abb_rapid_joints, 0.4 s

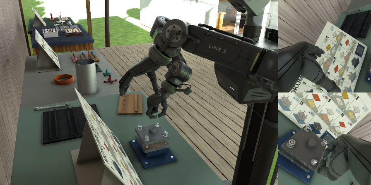R joints 109 3 -109 107 65 -71 100, 451 107 118, 0 -1 -100, 98 20 -1, 3, tips 14 27 90, 15 50 91, 5 36 56, -8 35 50, -18 34 46. L joints 131 61 -110 99 101 -68 18, 538 273 312, 0 0 -100, -94 34 0, 81, tips 13 10 103, 18 -89 104, 3 -90 105, -11 -90 102, -24 -88 86. Torso joints 687. Base. Camera 641 927 619, -13 -90 -42, -99 15 0
T_ROB_R: MoveAbsJ [109.0,3.1,-108.9,106.6,64.9,-70.9,100.3], vmax, fine, tool0;
T_ROB_R: g_MoveTo 3.4;
T_ROB_R: Set_thumb [14.3,27.2,89.9];
T_ROB_R: Set_index [15.2,49.8,91.2];
T_ROB_R: Set_middle [5.2,36.5,56.4];
T_ROB_R: Set_ring [-8.2,34.6,50.5];
T_ROB_R: Set_little [-18.2,33.7,45.8];
T_ROB_L: MoveAbsJ [131.4,60.5,-110.4,99.0,100.5,-67.5,18.3], vmax, fine, tool0;
T_ROB_L: g_MoveTo 80.6;
T_ROB_L: Set_thumb [12.6,10.3,103.3];
T_ROB_L: Set_index [17.7,-89.1,104.2];
T_ROB_L: Set_middle [3.4,-89.5,105.2];
T_ROB_L: Set_ring [-10.5,-90.1,102.1];
T_ROB_L: Set_little [-23.7,-87.9,85.7];
Set_torso [686.8];
Set_base [0.0,0.0,0.0];

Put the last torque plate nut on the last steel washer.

T_ROB_R: MoveAbsJ [109.2,2.0,-109.2,106.1,64.8,-70.6,101.6], vmax, fine, tool0;
T_ROB_R: g_MoveTo 0.7;
T_ROB_R: Set_thumb [14.5,29.0,89.3];
T_ROB_R: Set_index [15.2,47.9,90.0];
T_ROB_R: Set_middle [5.1,36.5,57.1];
T_ROB_R: Set_ring [-8.2,34.7,50.3];
T_ROB_R: Set_little [-18.0,33.7,46.1];
Set_base [-0.1,0.1,0.0];
